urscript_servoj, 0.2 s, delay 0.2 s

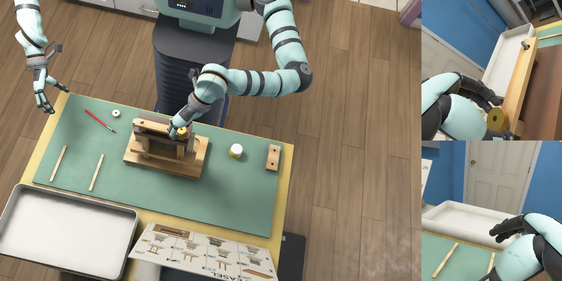R joints 36 97 -49 109 108 -16 37, 493 -352 221, 19 59 -79, 98 -14 13, 79, tips 13 -7 104, 20 85 105, 5 85 105. L joints 80 45 -49 95 98 -93 56, 541 64 322, -1 1 -100, -82 57 1, 34, tips 13 -16 104, 21 -63 105, 5 -62 106. Torso joints 301. Base. Camera 999 161 1312, -41 -1 -91, -21 97 9
servoj([0.6332, 1.6960, -0.8583, 1.9051, 1.8888, -0.2787, 0.6482]) # right
rq_move(4) # right
set_thumb([0.013, -0.007, 0.104]) # right
set_index([0.020, 0.085, 0.105]) # right
set_middle([0.005, 0.085, 0.105]) # right
servoj([1.4039, 0.7920, -0.8526, 1.6644, 1.7170, -1.6229, 0.9814]) # left
rq_move(148) # left
set_thumb([0.013, -0.016, 0.104]) # left
set_index([0.021, -0.063, 0.105]) # left
set_middle([0.005, -0.062, 0.106]) # left
set_torso([0.301])
set_base([0.000, 0.000, 0.0000])

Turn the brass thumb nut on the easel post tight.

rq_move(2) # right
set_thumb([0.013, -0.007, 0.105]) # right
set_middle([0.005, 0.086, 0.105]) # right
servoj([1.6946, 0.7218, -1.2161, 1.6515, 1.7752, -2.0223, 2.2024]) # left
rq_move(145) # left
set_base([0.000, 0.000, -0.0001])
